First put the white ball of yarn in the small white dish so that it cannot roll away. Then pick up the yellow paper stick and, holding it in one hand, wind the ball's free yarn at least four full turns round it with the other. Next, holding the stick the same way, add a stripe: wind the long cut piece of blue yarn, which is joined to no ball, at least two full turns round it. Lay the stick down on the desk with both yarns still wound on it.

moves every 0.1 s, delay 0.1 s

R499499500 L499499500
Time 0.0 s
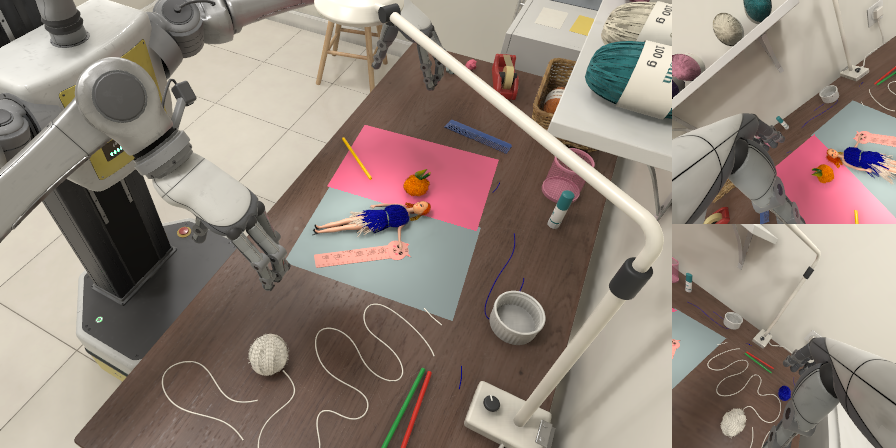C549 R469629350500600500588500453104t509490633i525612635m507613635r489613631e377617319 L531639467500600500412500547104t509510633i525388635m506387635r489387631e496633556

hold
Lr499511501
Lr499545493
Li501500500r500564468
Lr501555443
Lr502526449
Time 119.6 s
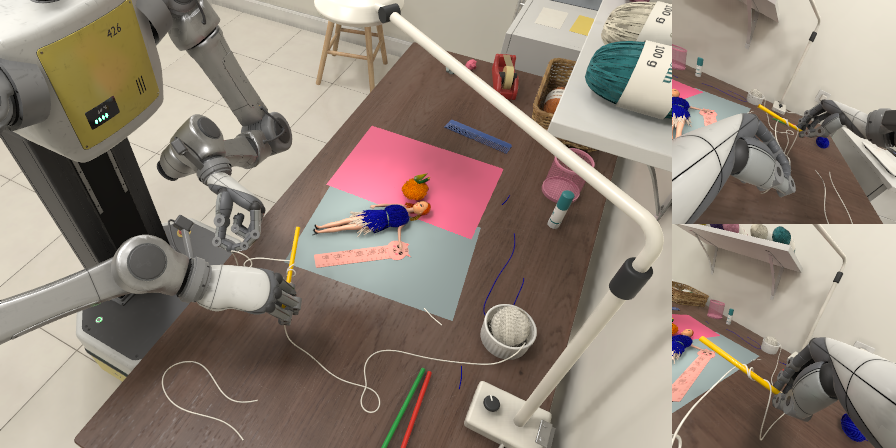C549 R478676359537591519592467478003t517541634i525560635m506561635r489556632e356636315 L454677386488550414401500514000t519454622i520444622m507452568r489453560e454705500

Rt495514495 Lt503477487
Rt495514495 Lt503477487
Rt495514495 Lt503477487
Rt495514495 Lt503477487
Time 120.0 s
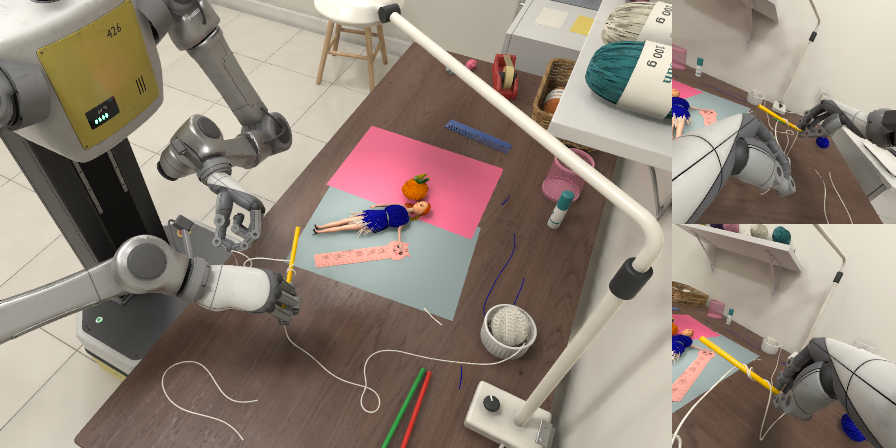C549 R478676359537591519592467478003t517541634i525560635m506561635r489556632e356636315 L454677386488550414401500514000t519454622i520444622m507452568r489453560e454705500

Rt495514495 Lt503477487
Rt495514495 Lt503477487
Rt495514495 Lt503477487
Rt495514495 Lt503477487
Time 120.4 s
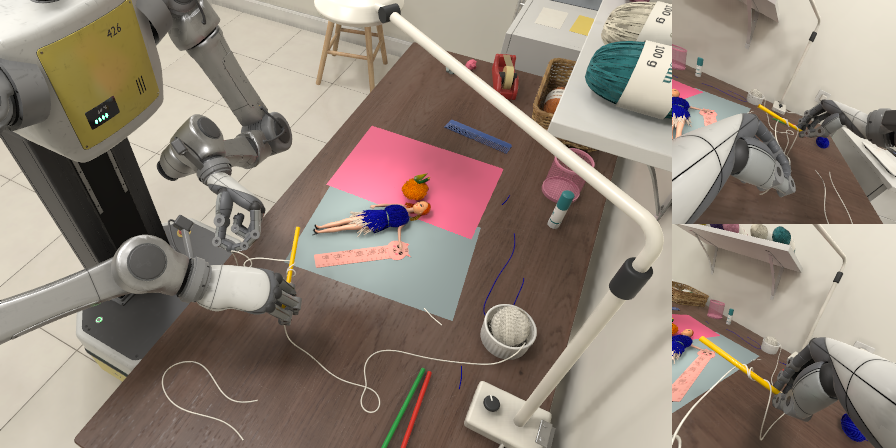C549 R478676359537591519592467478003t517541634i525560635m506561635r489556632e356636315 L454677386488550414401500514000t519454622i520444622m507452568r489453560e454705500

Rt495514495 Lt503477487
Rt495514495 Lt503477487
Rt495514495 L498488496t503477487
Rt495514495 L496469486t503477487e516483468
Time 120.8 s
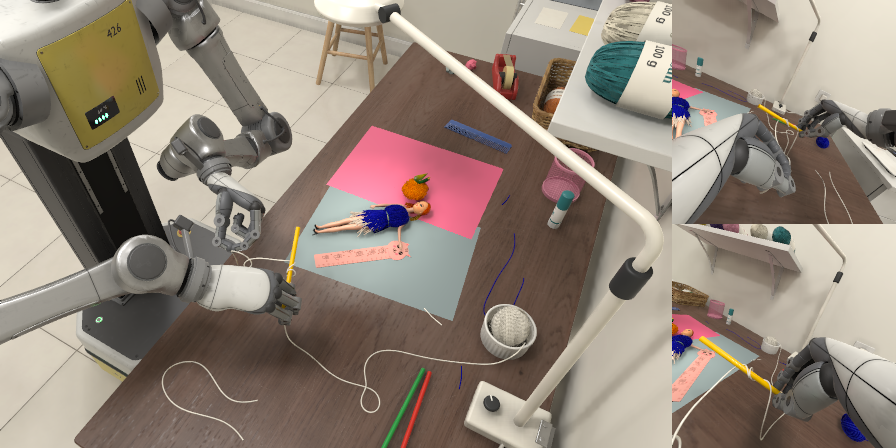C549 R478676359537591519592467478003t517541634i525560635m506561635r489556632e356636315 L454677386488550414401500514000t519454622i520444622m507452568r489453560e454705500

Rt495514495 L501456481t503477487e539463459
Rt495514495 L512452482t503477487e555448465
Rt495514495 L524453485t503477487e552447476
Rt495514495 L533457487t503477487e537457485
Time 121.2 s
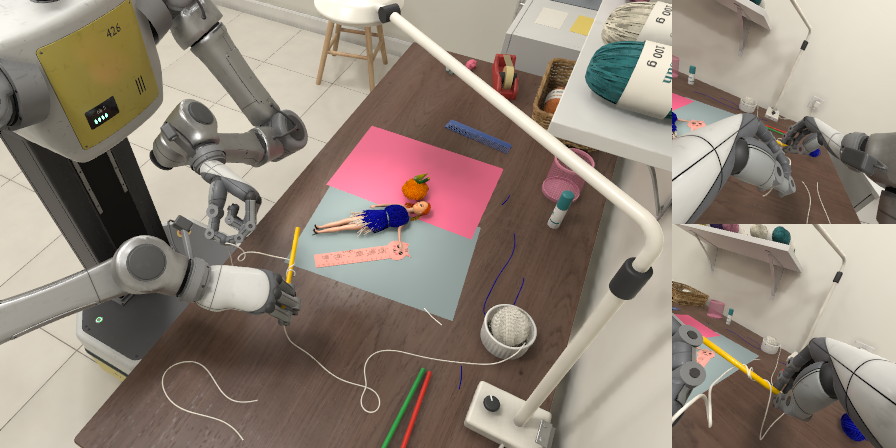C549 R478677359537591519592467478003t517541634i525560635m506561635r489556632e356636315 L455662378488550414401500514000t519454622i520444622m507452568r489453560e468691486

Rt495514495 L540465487t503477487e523472492
Rt495514495 L546473488t503477487e515483498
Rt495514495 L550481490t503477487e513486504
Rt495514495 L554488491t503477487e515486510
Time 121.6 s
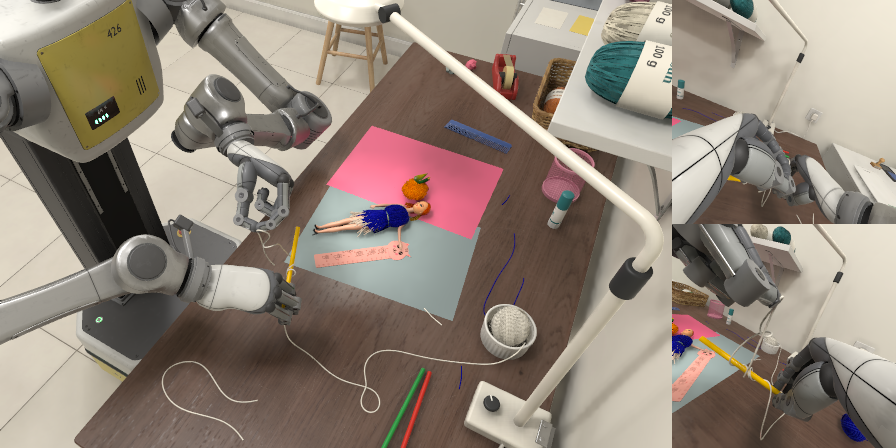C549 R478676359537591519592467478003t517541634i525560635m506561635r489556632e356636315 L469648373487550415401500514000t519454622i520444622m507452568r489453560e480677481

Rt495514495 L556495493t503477487e515487513
Rt495514495 L556500494t503477487e513490513
Rt495514495 L552509497t503477487e509496515
Rt495514495 L547523502t503477487e503505518
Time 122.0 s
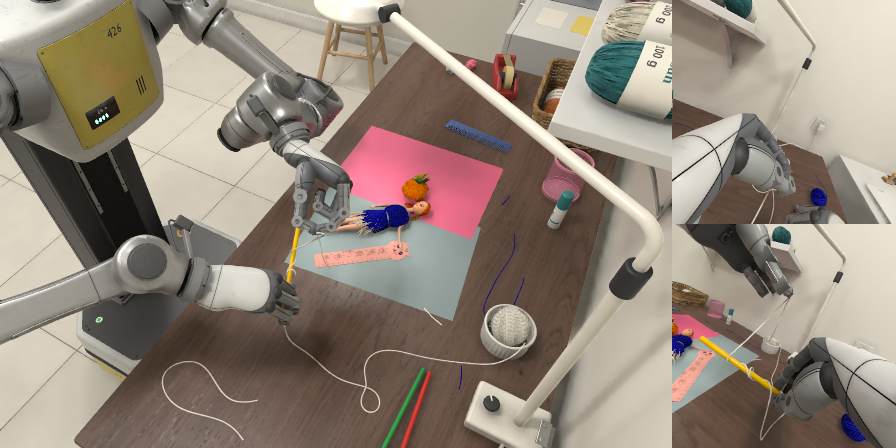C549 R478676359537591519592467478003t517541634i525560635m506561635r489556632e356636315 L495643368487550415401499515000t519454622i520444622m507452568r489453560e486671486

Rt495514495 L540536506t503477487e497514521
Rt495514495 L532545510t503477487e493520523
Rt495514495 L522552513t503477487e489524523
Rt495514495 L514554515t503477487e485527523
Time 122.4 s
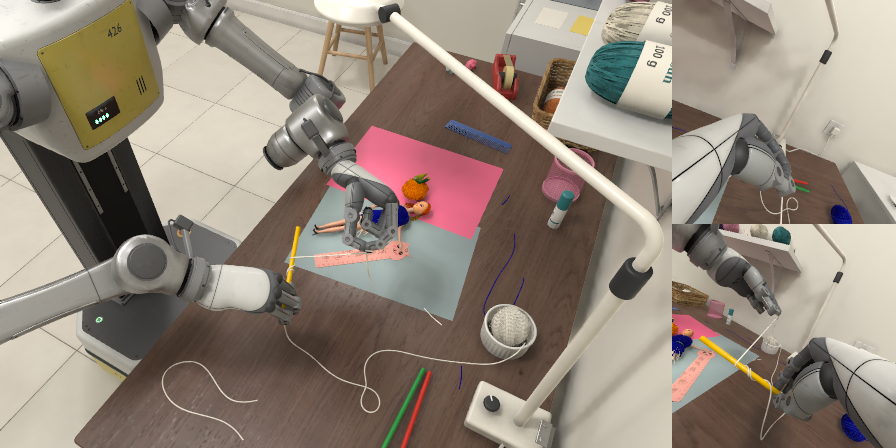C549 R478676359537591519592467478003t517541634i525560635m506561635r489556632e356636315 L512657369487550415401500515000t519454622i520444622m507452568r489453560e486675494

Rt495514495 L504553517t503477487e481528522
Rt495514495 L495552519t503477487e478530523
Rt495514495 L486548521t503477487e475530523
Rt495514495 L477544521t503477487e472530523
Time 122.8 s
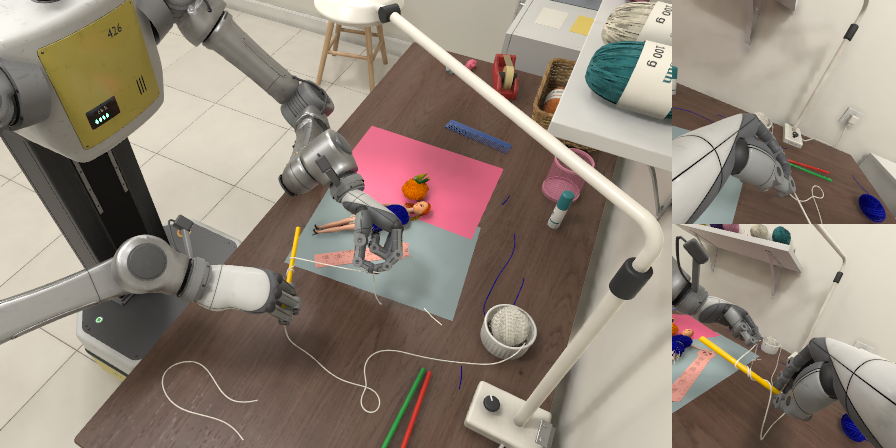C549 R478676359537591519592467478003t517541634i525560635m506561635r489556632e356636315 L515680376487550414401500514000t519454622i520444622m507452568r489453560e479686504

Rt495514495 L466533521t503477487e471527522
Rt495514495 L456518523t503477487e471524521
Rt495514495 L450506522t503477487e473521519
Rt495514495 L448500520t503477487e474519515
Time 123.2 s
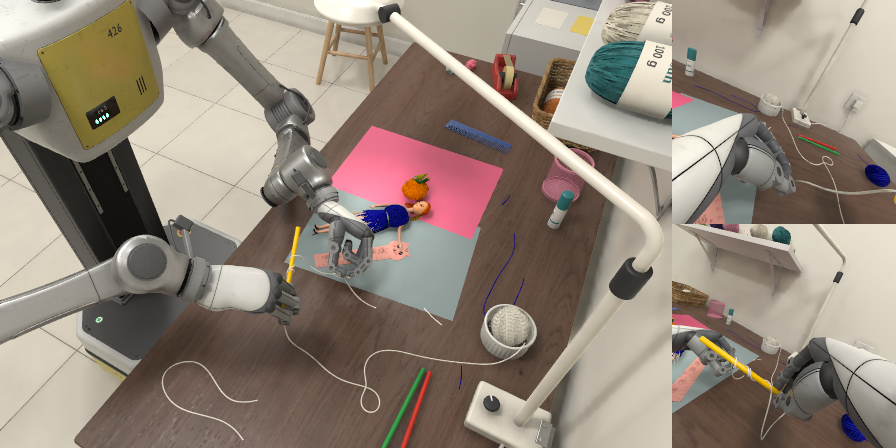C549 R478676359537591519592467478003t517541634i525560635m506561635r489556632e356636315 L501694385488550414401500514000t519454622i520444622m507452568r489453560e466698514

Rt495514495 L447497515t503477487e474517508
Rt495514495 L445494509t503477487e473516501
Rt495514495 L445490503t503477487e475514491
Rt495514495 L447483497t503477487e478511481
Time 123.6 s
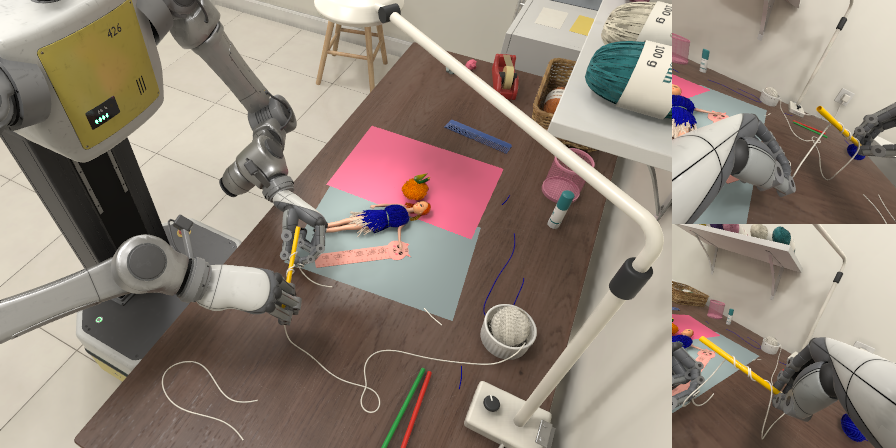C549 R478676359537591519592467478003t517541634i525560635m506561635r489556632e356636315 L479693391488550414401500514000t519454622i520444622m507452568r489453560e454706518

Rt495514495 L451474491t503477487e487505471
Rt495514495 L457466487t503477487e510492464
Rt495514495 L467459485t503477487e524483457
Rt495514495 L478453483t503477487e530475451
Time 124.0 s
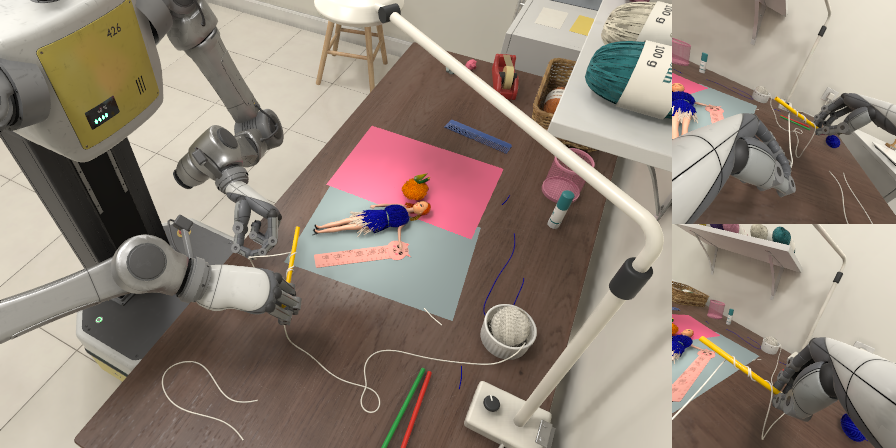C549 R478676359537591519592467478003t517541634i525560635m506561635r489556632e356636315 L458684388488550414401500514000t519454622i520444622m507452568r489453560e449708507

Rt495514495 L492449482t503477487e536467451
Rt495514495 L506448483t503477487e547455459
Rt495514495 L519451485t503477487e554447471
Rt495514495 L529455486t503477487e545452481
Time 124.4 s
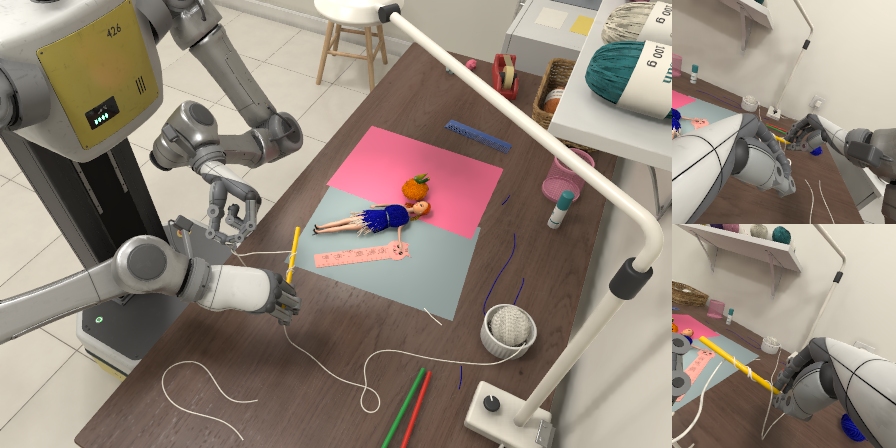C549 R478676359537591519592467478003t517541634i525560635m506561635r489556632e357636315 L454663380488550414401500514000t519454622i520444622m507452568r489453560e465694487

Rt495514495 L527467490t503477487e526470489
Rt495514495 L513483496t503477487e510487496
Rt495514495 Lt503477487
Rt495514495 Lt503477487
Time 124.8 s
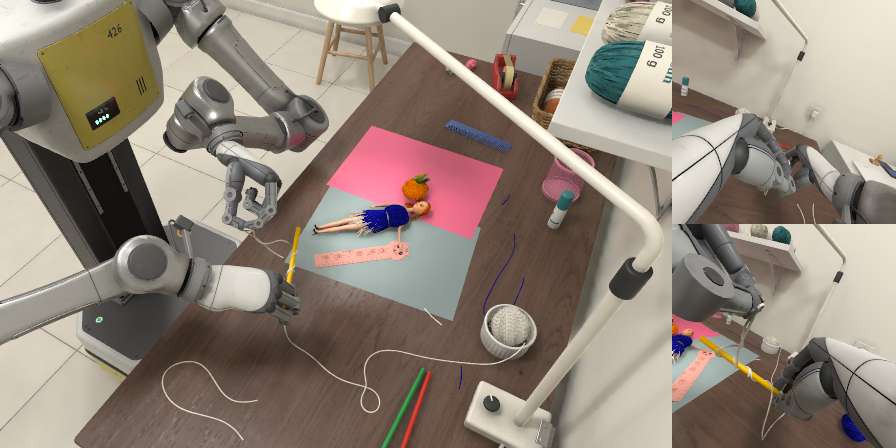C549 R478677359537591519592467478003t517541634i525560635m506561635r489556632e356636315 L464650375487550415401500514000t519454622i520444622m507452568r489453560e477680482

Rt495514495 Lt503477487
Rt495514495 Lt503477487
Rt495514495 Lt503477487
Rt495514495 L500499502t503477487
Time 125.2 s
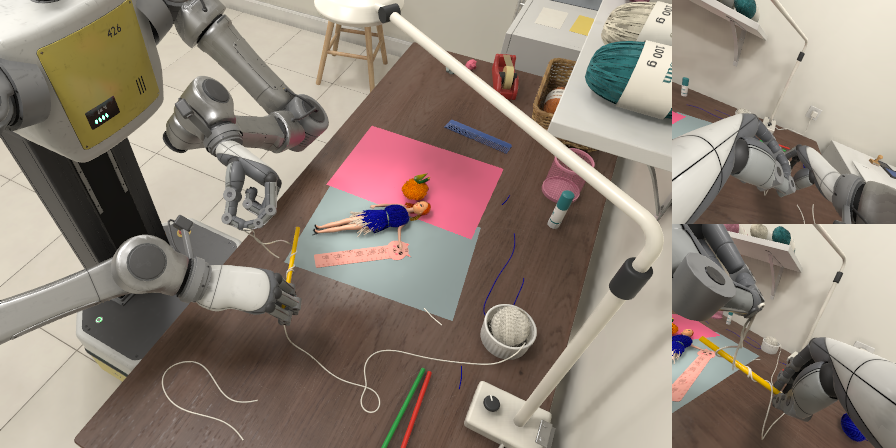C549 R478676359537591519592467478003t517541634i525560635m506561635r489556632e356636315 L464650375488550414401500514000t519454622i520444622m507452568r489453560e477680482

Rt495514495 Lt503477487
Rt495514495 Lt503477487
Rt495514495 Lt503477487
Rt495514495 Lt503477487
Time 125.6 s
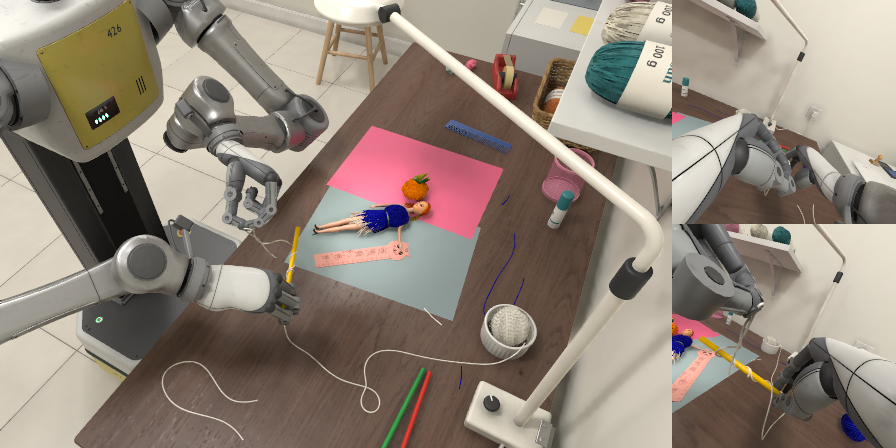C549 R478676359537591519592467478003t517541634i525560635m506561635r489556632e356636315 L464650376488550414401500514000t519454622i520444622m507452568r489453560e477680482

Rt495514495 Lt503477487
Rt495514495 Lt503477487
Rt495514495 Lt503477487
Rt495514495 Lt503477487
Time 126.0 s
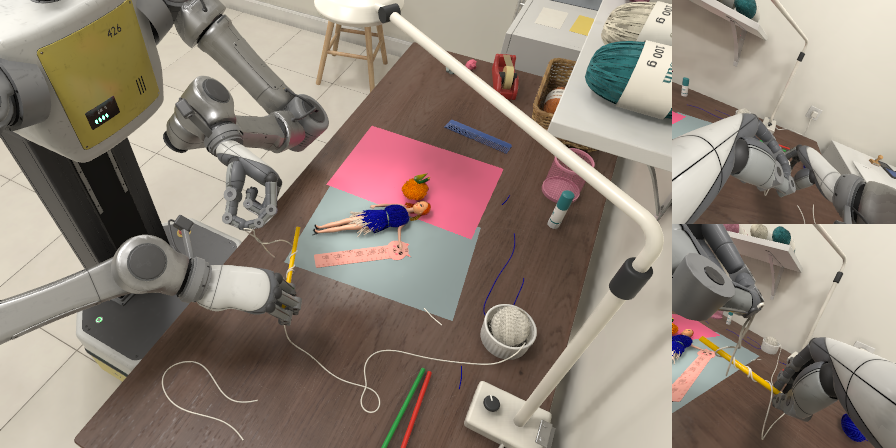C549 R478676359537591519592467478003t517541634i525560635m506561635r489556632e356636315 L464650376488550414401500514000t519454622i520444622m507452568r489453560e477680482

Rt495514495 Lt503477487
Rt495514495 Lt503477487
Rt495514495 Lt503477487
Rt495514495 Lt503477487
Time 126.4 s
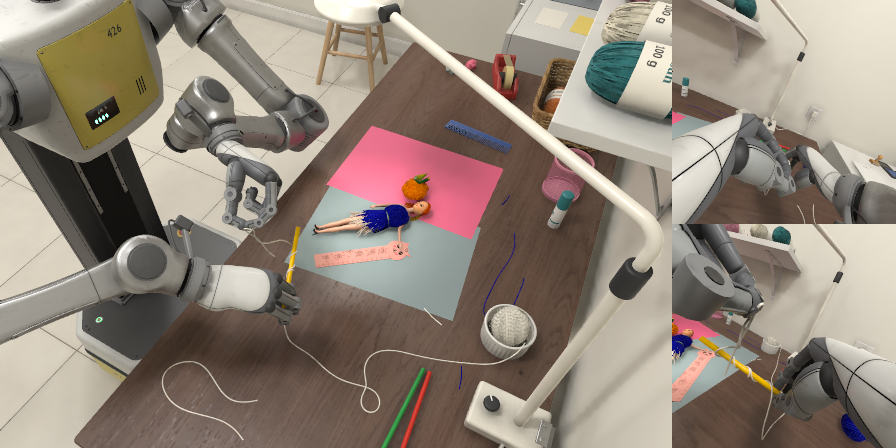C549 R478676359537591519592467478003t517541634i525560635m506561635r489556632e356636315 L464650376488550414401500514000t519454622i520444622m507452568r489453560e477680482

Rt495514495 Lt503477487
Rt495514495 Lt503477487
Rt495514495 Lt503477487
Rt495514495 Lt503477487
Rt495514495 Lt503477487
Rt495514495 L512494498t503477487
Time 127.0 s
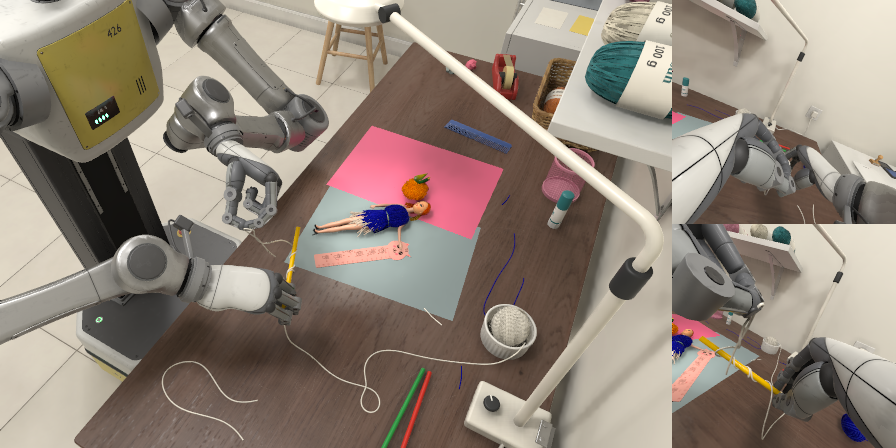C549 R478676359537591519592467478003t517541634i525560635m506561635r489556632e356636315 L464650376488550414401500514000t519454622i520444622m507452568r489453560e477680482

Rt495514495 L532485493t503477487
Rt495514495 L547483490t503477487e519481507
Rt495514495 L553489491t503477487e519483512
Rt495514495 L553501495t503477487e514491518
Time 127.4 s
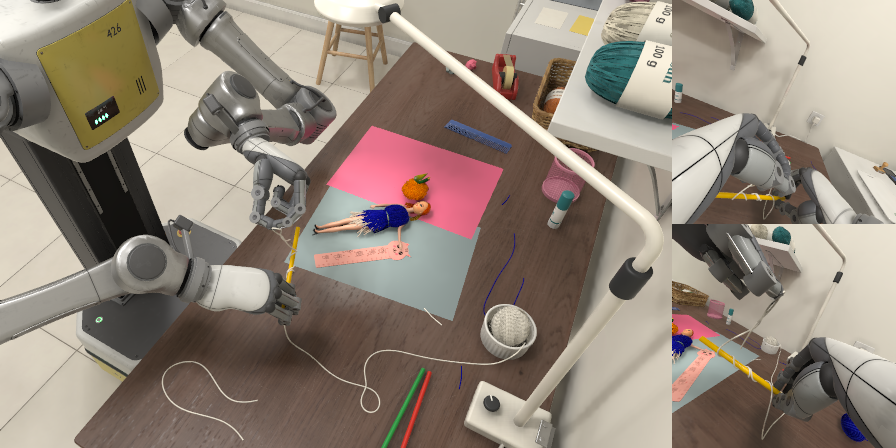C549 R478676359537591519592467478003t517541634i525560635m506561635r489556632e356636315 L479645372487550415401500515000t519454622i520444622m507452568r489453560e482676483

Rt495514495 L552513499t503477487e509499522
Rt495514495 L548526503t503477487e504507525
Rt495514495 L541536506t503477487e499513526
Rt495514495 L532543509t503477487e493518526
